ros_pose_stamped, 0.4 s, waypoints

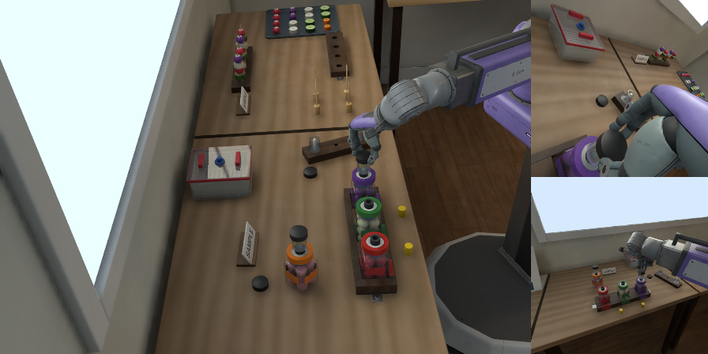R 588 39 179, -1 -1 -100, 26 -96 1, 31, tips 16 20 122, 24 67 123, 6 66 122, -8 28 64, -17 31 56. Base. Camera 1130 1054 1071, -21 -74 -64, -93 34 -9
pose: {position: {x: 0.5875, y: 0.0388, z: 0.1792}, orientation: {x: 0.991, y: 0.133, z: -0.005, w: 0.004}}
gripper: {position: 0.0314}
thumb: {thumb_x: 0.0163, thumb_y: 0.0203, thumb_z: 0.1221}
index: {index_x: 0.0236, index_y: 0.0672, index_z: 0.1228}
middle: {middle_x: 0.0062, middle_y: 0.0664, middle_z: 0.1223}
ring: {ring_x: -0.0079, ring_y: 0.0284, ring_z: 0.0643}
little: {little_x: -0.0170, little_y: 0.0313, little_z: 0.0563}
base: {forward: 0.0000, left: 0.0000, turn_left: 0.000}

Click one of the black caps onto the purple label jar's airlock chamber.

pose: {position: {x: 0.5876, y: 0.0389, z: 0.1786}, orientation: {x: 0.991, y: 0.133, z: -0.005, w: 0.004}}
gripper: {position: 0.0325}
thumb: {thumb_x: 0.0163, thumb_y: 0.0195, thumb_z: 0.1217}
index: {index_x: 0.0245, index_y: 0.0682, index_z: 0.1227}
middle: {middle_x: 0.0062, middle_y: 0.0676, middle_z: 0.1223}
ring: {ring_x: -0.0081, ring_y: 0.0282, ring_z: 0.0636}
little: {little_x: -0.0170, little_y: 0.0313, little_z: 0.0553}
